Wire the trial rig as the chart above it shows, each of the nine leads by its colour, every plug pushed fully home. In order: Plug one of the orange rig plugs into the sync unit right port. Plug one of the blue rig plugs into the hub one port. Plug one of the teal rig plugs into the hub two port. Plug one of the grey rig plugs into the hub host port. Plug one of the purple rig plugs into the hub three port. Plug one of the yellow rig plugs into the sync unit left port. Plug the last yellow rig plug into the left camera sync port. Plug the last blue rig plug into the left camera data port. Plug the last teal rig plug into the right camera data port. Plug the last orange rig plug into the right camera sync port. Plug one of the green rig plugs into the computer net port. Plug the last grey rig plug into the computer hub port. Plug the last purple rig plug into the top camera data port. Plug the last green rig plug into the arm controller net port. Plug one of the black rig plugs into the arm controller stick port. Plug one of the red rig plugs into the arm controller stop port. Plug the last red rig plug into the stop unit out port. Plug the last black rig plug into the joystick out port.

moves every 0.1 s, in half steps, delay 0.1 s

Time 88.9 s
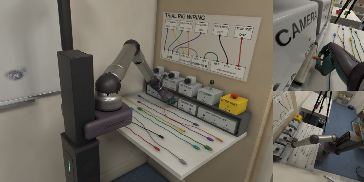C522 R569664607538587530564499423000t516536606i518556609m506545563r490544555l478542550e493558562

hold
R506496503502500500500
R504496499t506518489i504482487
R501498496t502506497i501493496
R499498494t500499500i500501500
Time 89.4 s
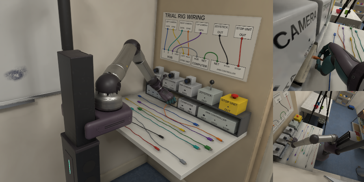C522 R569664607537587531564500423000t517536606i518556609m506545563r490544555l478542550e493557562

Rt500497500i500503500
R499498494t499495500i499505500
Rt500493501i499508499m500499505r500498504l500500503
R497496493t501494501i500505499m500498507r500496505l500498503
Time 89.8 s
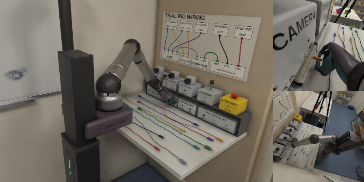C522 R569664607537587531564500423006t516532606i518560609m506545563r490544555l478542550e493557562

R491488492t501500500i500502499m500498507r500499505l501497506
R484478487500498500500m500500506r500499503l502497504
R473464480498494500500m500500505r500500502l501499505
R464454477496488499500m500500502r500500502l500500504e466448485
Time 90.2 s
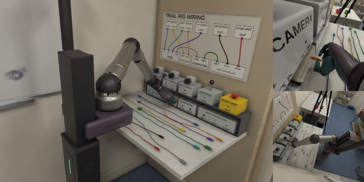C522 R567662605537587531565500424009t517530607i518564608m506543572r490541561l479539556e492555561

R458450484492478498500m500500502r500500502e459444482
R457454492486466497500r500500502e458450484
R463468503484458499500r500500502e464462487
R469478512482454498500t500494500i499506500r500500502l501500500e471474490
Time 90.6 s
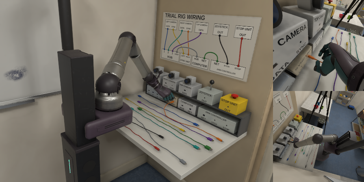C522 R561655603534589532574496433008t517531606i518564608m506543574r490541564l478539559e486546558

R474488517482452497500t499489500i498511500r500500502
R478490520482452497500
R477494522482452497500i499506500
R477494522482452497500
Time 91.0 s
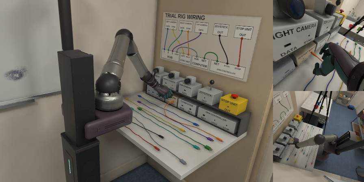C522 R557653607527591531589489455023t516521606i516574608m506543574r490541566l479539559e482543557

R479494522482452497500t500499500
R479494522482452497500
R477494522482452497500
R477494522482452497500
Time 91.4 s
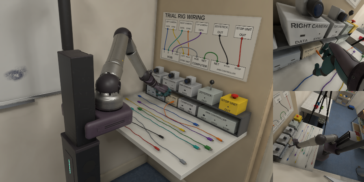C522 R553652610521594527597484481025t516519606i516575608m506543574r490541566l479539559e480541556

R477494522482452497500e488494498
R477494522482452497500e489492496
R477494522482452497500e491494496
R479494522482454497500e494494497
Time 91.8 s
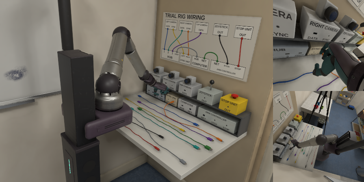C522 R549652614516596523598482509025t516519606i516575608m506543574r490541566l479539559e478539556

R485494515488466498500e496496497
Re498498500
hold
hold
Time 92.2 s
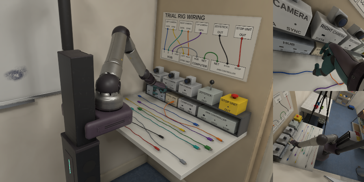C522 R547651617513597519595482527025t516519606i516575608m506543574r490541566l479539559e477539555

hold
hold
R485498483
R470494468
R450488445e451472482
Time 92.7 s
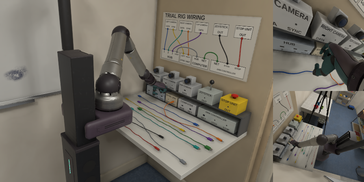C522 R547651617513597519594482527025t516519606i516575608m506543574r490541566l479539559e476538555

R441478427e445460471
R442468409e450446455
R453456397
R467446389
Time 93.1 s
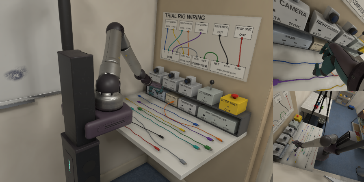C522 R538649607513597519594482528025t516519606i516575608m506543574r490541566l479539559e468533551

R479440388
R486440395
R490446406
R493456423
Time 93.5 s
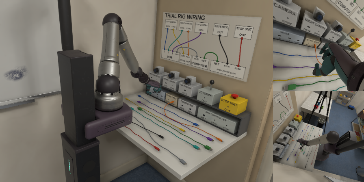C522 R534640590513597519594482527025t516519606i516575608m506543574r490541566l479539559e467521538

R494466440
R498478461
hold
R500494490
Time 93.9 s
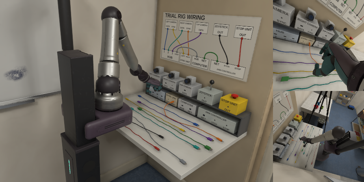C522 R532634580513597519594482527025t516519606i516575608m506543574r490541566l479539559e467514529

hold
hold
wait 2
R500500500502504500500
R503498505506510501500e505502507
